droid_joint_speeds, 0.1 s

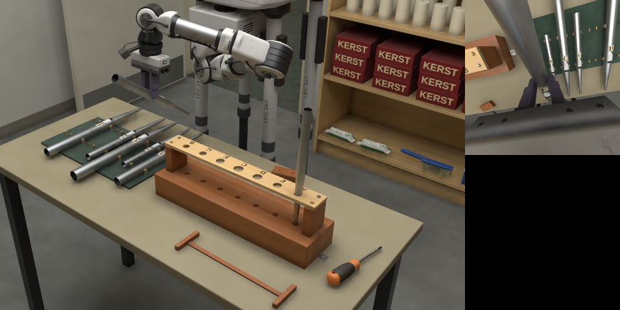R joints -76 109 54 131 57 100 -65, 541 14 230, 9 1 -100, 0 -100 -1, 24. Torso joints 520. Base. Camera 1604 1139 933, -68 -52 -51, -62 79 1

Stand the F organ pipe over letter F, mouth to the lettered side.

[-1.08, -0.14, -0.45, 0.05, 0.29, -0.26, 0.98, 0.83, 0.001, 0.000, 0.000, 0.00]
